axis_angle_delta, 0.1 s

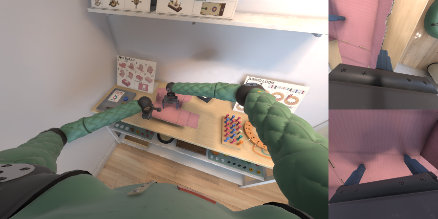R 802 51 16, -12 -1 -99, 8 -100 0, 110. L 635 193 74, 22 -3 -98, -96 18 -22, 0. Head 8 50. Camera 134 16 800, 63 9 -77, 14 -99 0

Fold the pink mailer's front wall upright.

right position: -0.4 0.0 -1.3; rotation: 0.91 0.40 0.13 2.0
left position: 3.9 -1.0 -0.3; rotation: -0.62 -0.78 -0.06 1.2; gripper: 0.0
